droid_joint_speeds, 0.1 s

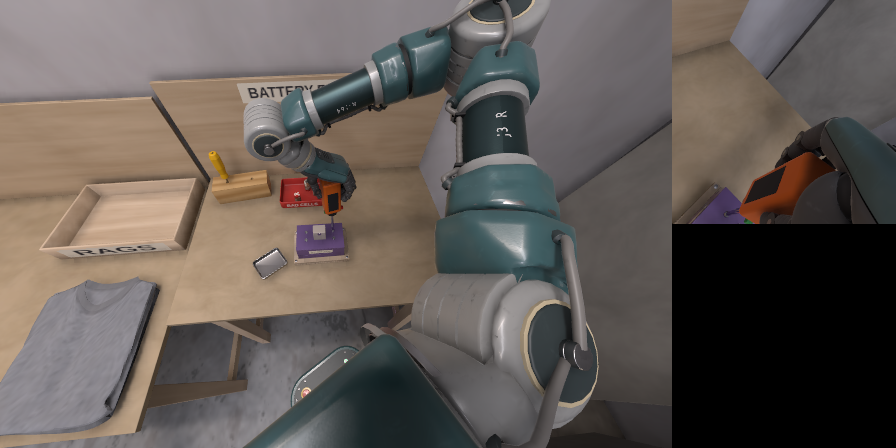R joints 116 46 -122 118 -86 108 -9, 422 -240 244, 0 0 -100, -27 -96 0, 35, tips 15 21 124, 20 72 125, 4 72 125, -13 71 122, -28 68 109. Torso joints 802. Base. Head -35 56. Camera 110 -43 651, 46 -32 -83, -57 -82 0

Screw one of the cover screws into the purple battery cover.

[0.00, 0.00, 0.00, 0.00, 0.00, 0.00, 0.00, 0.78, 0.000, 0.000, 0.000, 0.000, 0.000, 0.000, 0.000, 0.000, 0.000, 0.000, 0.000, 0.000, 0.000, 0.000, 0.000, 0.000, 0.000, 0.000, 0.00, 0.00, 0.00]
